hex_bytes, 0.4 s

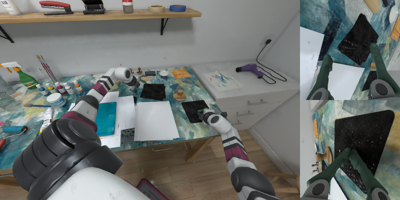R 329 575 423, 4 64 77, -4 77 -64, 0. L -71 508 584, 34 85 41, 55 -53 65, 100. Camera 593, 0 73 68, 100 0 0

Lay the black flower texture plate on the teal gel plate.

84E90671480880D800FEF7FF801801800800801000
